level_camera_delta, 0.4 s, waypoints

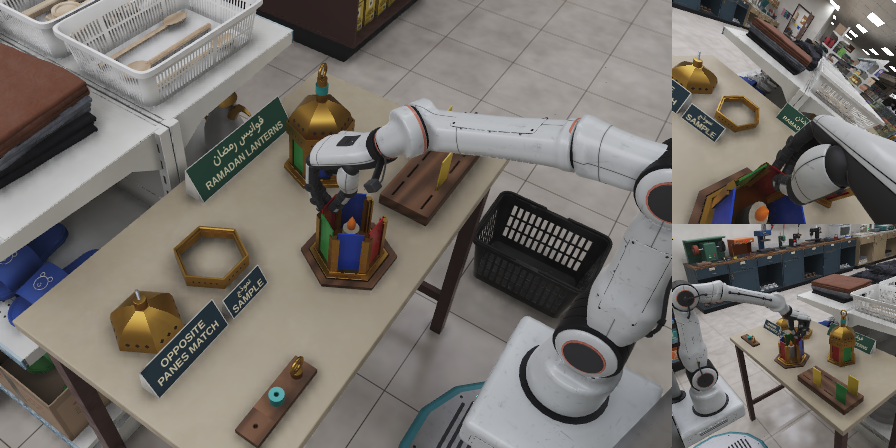R 31 928 870, -5 100 2, -86 -5 51, 1, tips 21 55 177, 34 78 178, 9 77 178, -14 61 80, -31 59 72. Base. Camera 1059, 4 75 66, 100 -5 0

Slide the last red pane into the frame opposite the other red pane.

R500500500500500500513t500494500i500507500m500506500r500496505l500499502 B500500500
